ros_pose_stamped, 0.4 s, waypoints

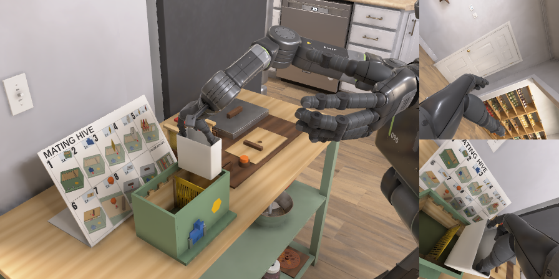R 569 -175 268, -18 -20 -96, 70 -71 2, 59, tips 11 -7 124, 22 91 126, 6 43 74, -10 40 66, -21 39 60. L 468 351 668, 93 -32 15, -34 -92 16, 96, tips 15 12 123, 21 -106 124, 4 -106 125, -13 -107 122, -28 -104 102. Camera 655 825 889, -10 -84 -53, -99 12 0
right_pose: {position: {x: 0.5694, y: -0.1754, z: 0.2678}, orientation: {x: 0.918, y: 0.373, z: -0.121, w: 0.061}}
right_gripper: {position: 0.0590}
right_thumb: {thumb_x: 0.0115, thumb_y: -0.0068, thumb_z: 0.1241}
right_index: {index_x: 0.0220, index_y: 0.0912, index_z: 0.1264}
right_middle: {middle_x: 0.0061, middle_y: 0.0432, middle_z: 0.0741}
right_ring: {ring_x: -0.0098, ring_y: 0.0405, ring_z: 0.0658}
right_little: {little_x: -0.0209, little_y: 0.0387, little_z: 0.0600}
left_pose: {position: {x: 0.4678, y: 0.3507, z: 0.6679}, orientation: {x: 0.648, y: -0.053, z: 0.737, w: 0.186}}
left_gripper: {position: 0.0960}
left_thumb: {thumb_x: 0.0150, thumb_y: 0.0120, thumb_z: 0.1231}
left_index: {index_x: 0.0211, index_y: -0.1056, index_z: 0.1242}
left_middle: {middle_x: 0.0039, middle_y: -0.1062, middle_z: 0.1253}
left_ring: {ring_x: -0.0126, ring_y: -0.1069, ring_z: 0.1215}
left_little: {little_x: -0.0281, little_y: -0.1044, little_z: 0.1022}

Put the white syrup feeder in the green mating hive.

right_pose: {position: {x: 0.5710, y: -0.1761, z: 0.2469}, orientation: {x: 0.923, y: 0.359, z: -0.119, w: 0.072}}
right_gripper: {position: 0.0794}
right_thumb: {thumb_x: 0.0100, thumb_y: -0.0210, thumb_z: 0.1191}
right_index: {index_x: 0.0228, index_y: 0.1028, index_z: 0.1240}
right_middle: {middle_x: 0.0061, middle_y: 0.0435, middle_z: 0.0738}
right_ring: {ring_x: -0.0099, ring_y: 0.0406, ring_z: 0.0656}
right_little: {little_x: -0.0207, little_y: 0.0386, little_z: 0.0600}
left_pose: {position: {x: 0.4681, y: 0.3507, z: 0.6677}, orientation: {x: 0.648, y: -0.053, z: 0.737, w: 0.186}}
